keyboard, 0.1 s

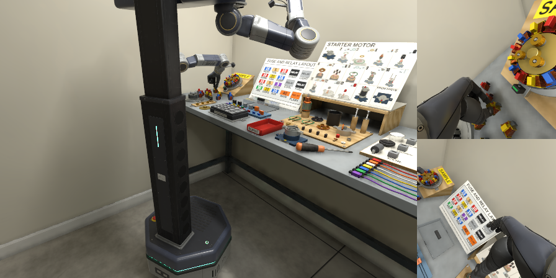R 415 31 1289, 0 100 0, 50 0 87, 96, tips 15 -12 123, 21 106 124, 4 106 125, -13 107 122, -28 104 102. L 45 343 1711, -4 100 6, 48 7 -87, 0, tips 15 -36 124, 17 -54 126, 6 -43 70, -10 -41 62, -21 -40 56. Base. Camera 1267, 0 40 91, 100 1 0

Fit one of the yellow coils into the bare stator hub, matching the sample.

L> a9 r14 s3 e2 middle 0 0 -1
